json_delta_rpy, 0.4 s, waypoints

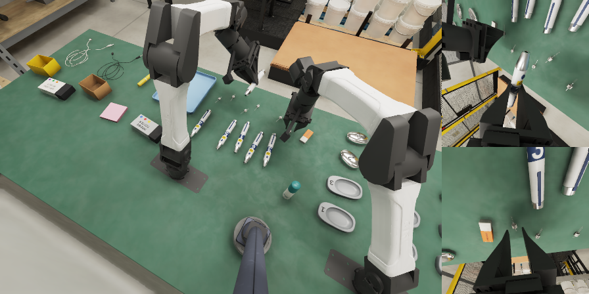R 391 45 33, 25 4 -97, -13 99 1, 26. L 423 226 133, 27 -61 -75, -2 77 -63, 17. Camera -103 35 629, 43 26 -86, 52 -85 0

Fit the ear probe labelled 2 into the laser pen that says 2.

{"right": {"position": {"x": -3.2, "y": -4.3, "z": -19.7}, "rotation": {"roll": -1.2, "pitch": 0.8, "yaw": -0.7}}, "left": {"position": {"x": 0.0, "y": 0.1, "z": -0.1}, "grip": 0.09}}
